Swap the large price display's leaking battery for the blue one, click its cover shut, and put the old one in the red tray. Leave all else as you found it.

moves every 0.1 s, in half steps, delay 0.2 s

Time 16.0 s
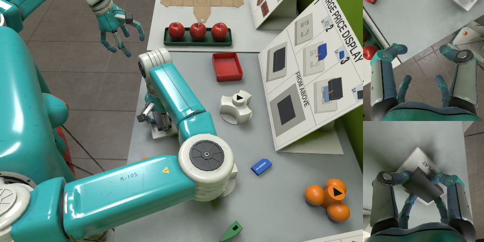C554 R485662370500600500468500595061t500464622i524500622m500538623r476500622e509606302 L457628418531595507518501402079t500546624i546500623m500454623r454500623e401597472

R498508499498500495500i461501472r540501469
R497510501497500492500i461502472r540501470
R497514501494500490500i461502472m499452470r540502470
R497514501493500488500i461502472r540502469
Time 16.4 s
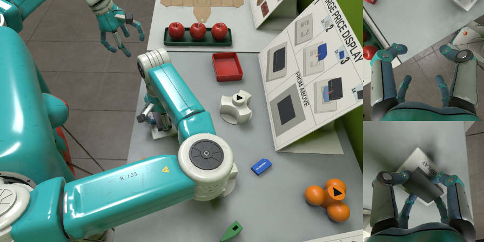C554 R485663370501600500468501595061t500464622i524500622m500538622r476500622e509606303 L457628418531595507518501402079t500546624i546500623m500454623r454500623e401597472

R497514501491500487500i460500469m500452473
R496514498489502486500
R497514496489502486500
R499508497491500491500i461500471m500453475r541500468
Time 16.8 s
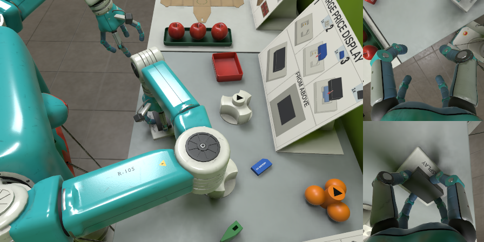C554 R485663370509600497468506595061t500463622i524500621m500537620r476500622e508605306 L457628418531595507518501402079t500546624i546500623m500454623r454500623e401597472

R500502496495500497500
R500496496496500503500
R500488496499500506500
R502480496
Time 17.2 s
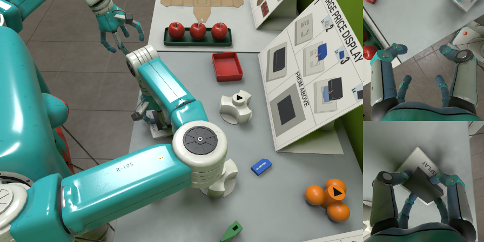C554 R485662370513599496468508595061t500463622i524500620m500537621r475500622e508604307 L457628418531595507518501402079t500546624i546500623m500454623r454500623e401597472

R501472498m500452472r540500468
R498470499
R497474501
R498484499
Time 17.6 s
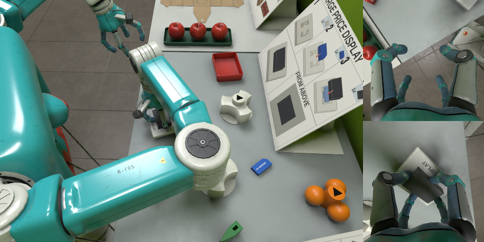C554 R485659370510599495468507595061t500463622i524500621m500538622r476500622e508603306 L458628418531595507518501402079t500546624i546500623m500454623r454500623e401597472

R498492499
hold
hold
R498510499502500505500
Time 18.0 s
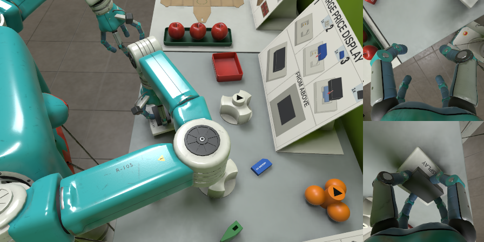C554 R485656370510599495468508595061t500463622i524500621m500538622r476500622e508601306 L457628418531595507518501402079t500546624i546500623m500454623r454500623e401597472

R501522498505500512500
R503528499507500512500
R501524498505500512500
R498512499504500506500
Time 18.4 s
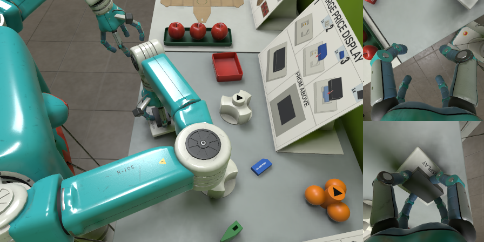C554 R485658370506600497468505595061t500463622i524500621m500538622r476500622e509603305 L457628419531595507518501402079t500546624i546500623m500454623r454500623e401597472

hold
Ri460501469m500452471r540501469
hold
R498498499t500529489i467501480m500460482r533501480
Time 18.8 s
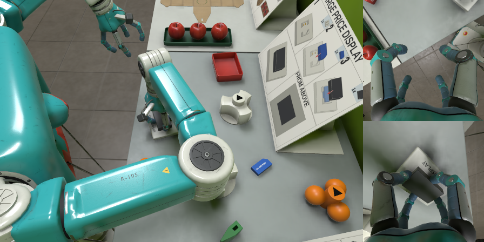C554 R485662370501600500468500595061t500463622i524500621m500538622r476500622e509607303 L457628418531595507518501402079t500546624i546500623m500454623r454500623e401597472

Rt500510498i487500495m500485497r513500495
Rt500499500i500500501m500500501r499500500
Rt500498500i501500500m500502500r498500500
Rt500497500i502500500m500502500r497500500
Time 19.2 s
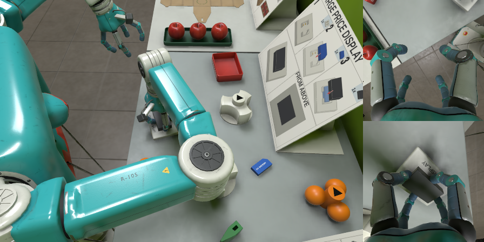C554 R485662370501600500468500595061t500463622i524500621m500538622r476500622e509607303 L457628418531595507518501402079t500546624i546500623m500454623r454500623e401597472

Rt500497500i503500499m500503500r497500500
Rt500490500i518500500m500510500r482500500
Rt500493500i518500501m500508500
Rt500497500i514500501m500504500r486500500
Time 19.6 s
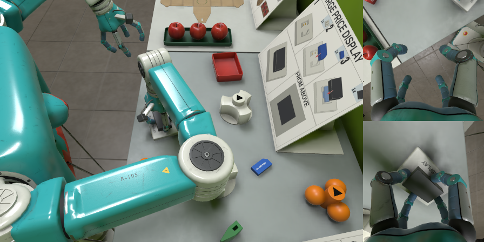C554 R485662370501600500468500595068t500459622i528500622m500541622r472500623e509607303 L457628418531595507518501402079t500546624i546500623m500454623r454500623e401597472

Rm500499500
hold
hold
Rt500509500i491500500m500491500r509500500
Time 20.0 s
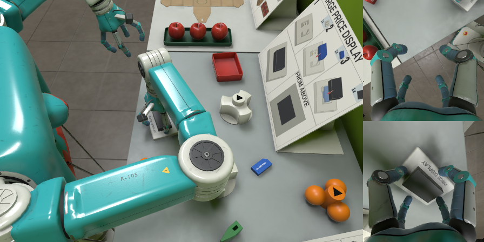C554 R485662370501600500468500595081t500453623i544500623m500548623r456500623e509607303 L457628418531595507518501402079t500546624i546500623m500454623r454500623e401597472

R500500500t500512500i488500500m500488500r512500500
Rt500512500i488500500m500488500r512500500
Rt500508500i488500500m500488500r512500500
Rt500498500i488500500m500501500r512500500
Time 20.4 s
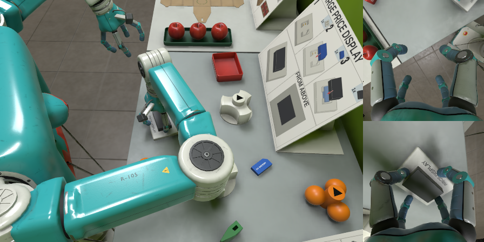C554 R485662370501600500468500595071t500458623i541500623m500543623r459500623e509607303 L457628418531595507518501402079t500546624i546500623m500454623r454500623e401597472

Ri488500500r512500500
Rt500507499i492500498m500490498r508500498
Rt500524493i475500487m500468489r524500487
Rt500535485i461500471m500453476r538500472
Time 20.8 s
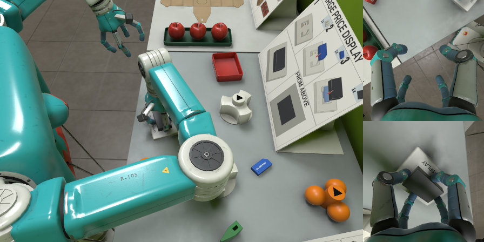C554 R485662370501600500468500595066t500460623i527500623m500540623r473500623e509607303 L457628418531595507518501402079t500546624i546500623m500454623r454500623e401597472

Rt500538481i458500465m500450469r541500466
Ri459500467r540500468
hold
hold
